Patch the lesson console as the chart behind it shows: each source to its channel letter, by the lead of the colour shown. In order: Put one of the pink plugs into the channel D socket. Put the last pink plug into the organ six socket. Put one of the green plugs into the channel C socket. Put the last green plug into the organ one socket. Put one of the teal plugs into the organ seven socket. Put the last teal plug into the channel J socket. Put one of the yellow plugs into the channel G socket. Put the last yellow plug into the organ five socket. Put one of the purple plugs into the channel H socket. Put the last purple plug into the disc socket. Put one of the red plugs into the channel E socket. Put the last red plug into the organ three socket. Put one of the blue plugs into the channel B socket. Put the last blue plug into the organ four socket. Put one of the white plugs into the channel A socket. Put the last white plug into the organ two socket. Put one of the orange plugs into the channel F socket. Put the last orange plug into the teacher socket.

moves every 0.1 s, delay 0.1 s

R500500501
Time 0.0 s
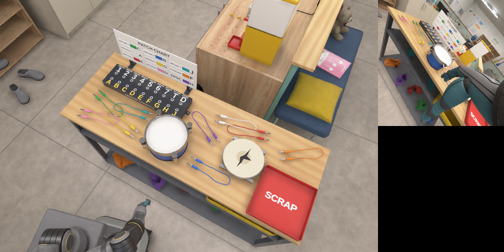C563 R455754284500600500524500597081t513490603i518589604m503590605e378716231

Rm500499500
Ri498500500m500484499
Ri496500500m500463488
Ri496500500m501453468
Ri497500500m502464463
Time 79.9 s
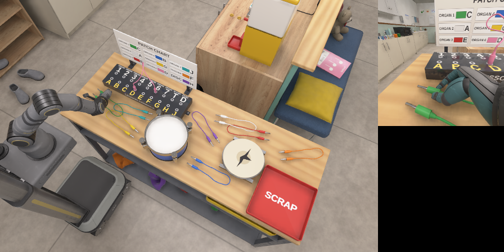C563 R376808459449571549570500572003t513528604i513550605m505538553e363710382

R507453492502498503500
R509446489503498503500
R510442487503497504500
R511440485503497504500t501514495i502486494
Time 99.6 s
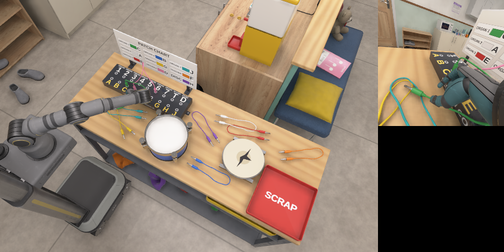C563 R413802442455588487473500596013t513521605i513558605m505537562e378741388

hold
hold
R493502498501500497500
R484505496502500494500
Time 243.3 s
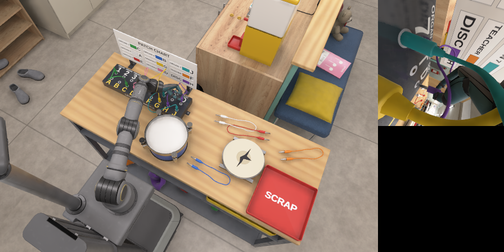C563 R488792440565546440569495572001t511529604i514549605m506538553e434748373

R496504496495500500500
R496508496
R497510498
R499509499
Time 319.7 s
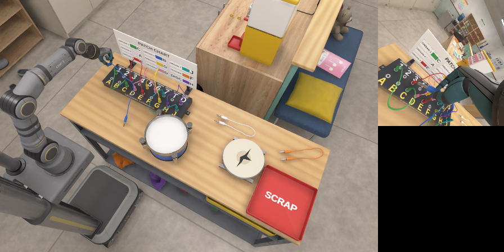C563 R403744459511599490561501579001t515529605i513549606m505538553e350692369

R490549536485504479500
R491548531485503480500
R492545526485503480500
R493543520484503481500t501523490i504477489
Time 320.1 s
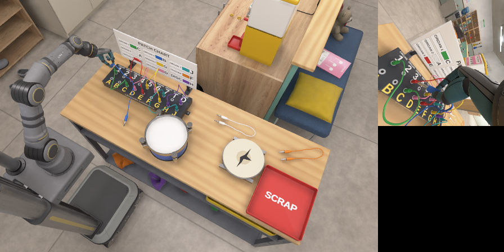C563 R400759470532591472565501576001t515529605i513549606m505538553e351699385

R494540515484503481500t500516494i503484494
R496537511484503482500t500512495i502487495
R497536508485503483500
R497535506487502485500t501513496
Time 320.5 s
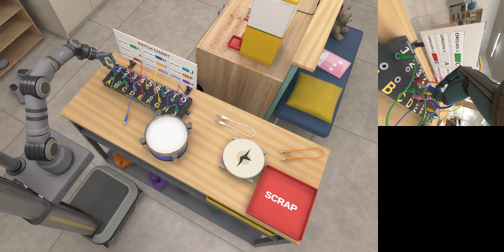C563 R398772475548576456568501574002t514529604i514549606m505538553e347710400

R498534504489502488500
R498531503492501491500
R499527502494501494500
R500523500
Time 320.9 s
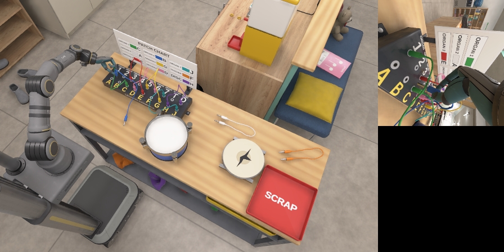C563 R397783476556563446569500572003t514528605i513549606m505538553e344721408

R501515500498500498500
hold
hold
hold
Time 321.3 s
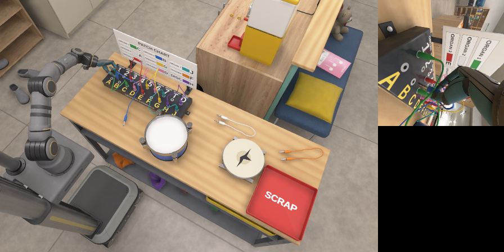C563 R397787476557560444569500572003t514528605i513549606m505538553e343725411

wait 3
R501499499
hold
hold
R501504498
R500509498
R500512498
R500511499
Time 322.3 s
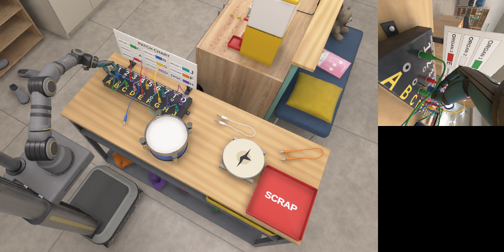C563 R397789476557560445569500572003t514528605i513549606m505538553e343726411

R501507499
hold
hold
hold
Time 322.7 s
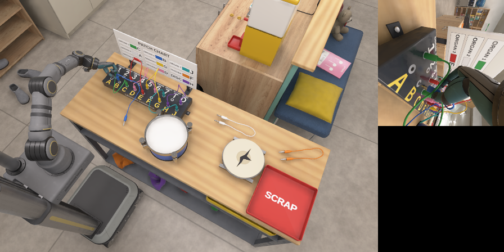C563 R397791476558560445569500572003t514528605i513549606m505538553e343727412

R500502501498500498500
R499505502497500497500
R499508502497500497500
R500510501
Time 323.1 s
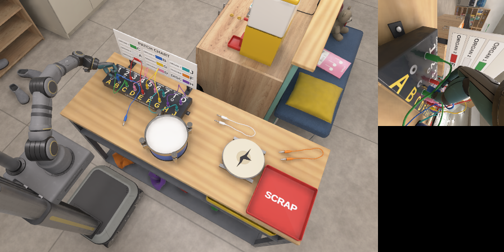C563 R397792476559558443569500572003t514528605i513549606m505538553e343728412

R501508500
R501507500t501515495i503485495
Rt501518493i503483493
Rt501519493i503482492
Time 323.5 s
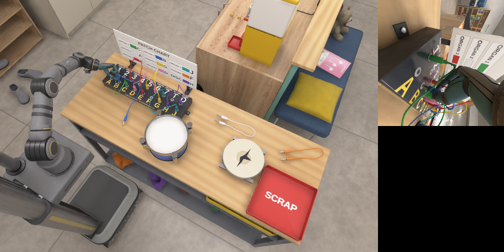C563 R397794477559557443569500572002t513529605i514549606m505538553e342731413

Rt501513495i502487495m500500502
Rt501503498i501498498m500499506
Rt500496500i499505500
Rt500495500i499505500
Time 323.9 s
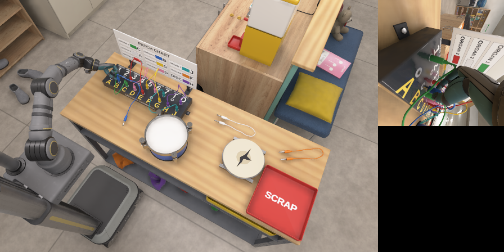C563 R397795477559557443569500572003t513528604i514550605m505537556e342731414

Rt500495500i499505500m500500502
Rt500497500i499504500m500500502
Rt500499500
R500499499500500501500m500500502
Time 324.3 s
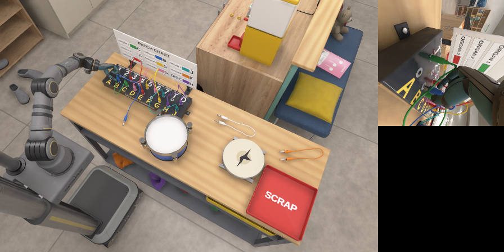C563 R397795477559557443569500572010t513523604i512556605m506537560e342731414

R501495498505500505500
R502490498511500511500
R503486497515500515500i500499500m500500501
R504485496517500518500
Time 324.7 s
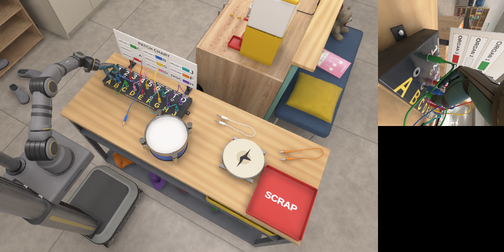C563 R397794476555564447569500572011t513523604i512557605m506537561e343728412

R504488496518500519500i500498500
R504492497518500519500
R503495497518500519500
R504497497518501519500
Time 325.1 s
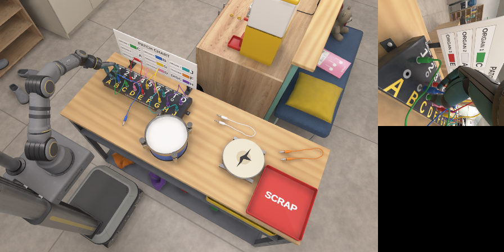C563 R398791476540583462569500572010t513523604i512555605m506537562e347716405

R503497497518501519500
R503497497518500519500t500502500i500497500
R504498497518500518500t500504500i501494500
R504498497517500517500t500504500
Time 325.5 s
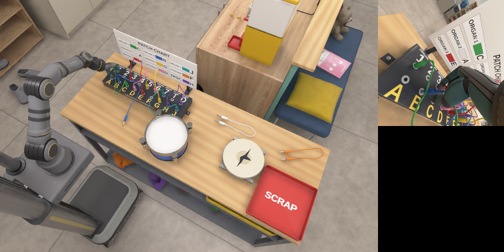C563 R398791476521596480569500572008t513524604i513554606m506537562e352709398

R503499497513500513500t500504500i501495500
Rt500504500
R501499499t500502500i500497499
R501501500t501510497i502488496m500500499
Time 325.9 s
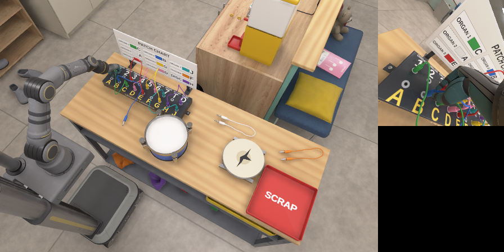C563 R398790475508599493569500572001t513529604i514549606m506537562e356705393

R501505500t501517493i503481492m500500497
R501511499t501511496i502487495
R500516499t501511496m500500497
R500520499i501488495m500500497
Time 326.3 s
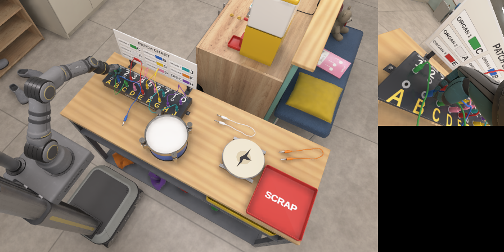C563 R398791476507600494569500572000t512531604i514545605m506537559e356706394

R501523499
R501523498i502489496m500500497
R501518498t502510497
Rt502512496i502489496m500500498
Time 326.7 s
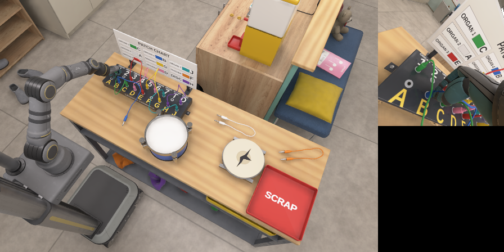C563 R398795476508600495569498572000t512530604i514545604m506537556e355707395

Rm500500498
Rm500500498
hold
hold
R501508497t502511497i502490496m500501499
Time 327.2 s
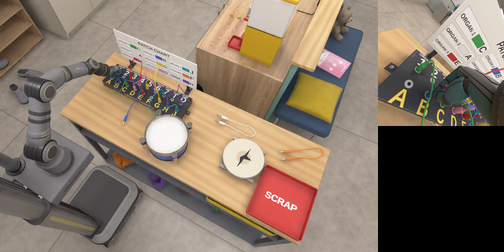C563 R398795476508600495569498572000t512530604i514544604m506537554e355707396

R501501497
R501499497t502506498i501495498m500500502
R501498498t501498500i499505500m500500505
R501496498t500492500i498511500m500499508
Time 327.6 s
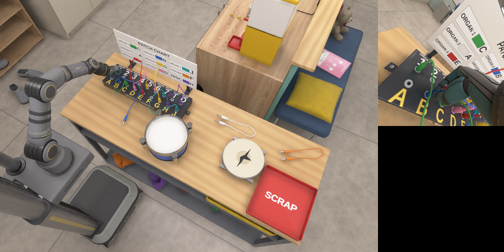C563 R398794476507600494569499572000t513531604i515545605m506538553e356707395

R501492499t499490501i498511500m500499507
R500484500i499509501m499498505
R500477500t500496500i500504500m499500502
R501470500t500499500i500501500m500500501
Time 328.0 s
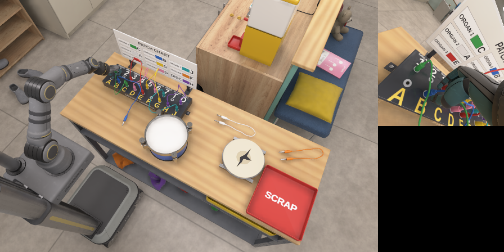C563 R398792475507600493569500572012t512522604i513556605m506536561e356706394

R501468500
R501475500
hold
hold
